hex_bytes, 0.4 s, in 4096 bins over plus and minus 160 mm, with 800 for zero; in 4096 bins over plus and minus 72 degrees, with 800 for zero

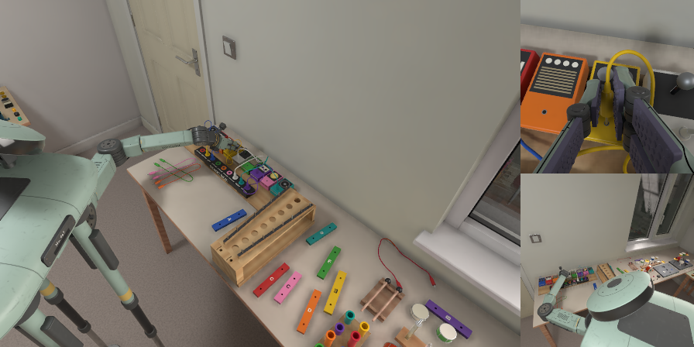R -149 1031 1263, 46 67 59, 79 0 -62, 11. Base. Camera 1108, -1 70 72, 100 1 0

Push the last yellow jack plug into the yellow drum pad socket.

7BA80176F7FC7E07FDF0F800800800
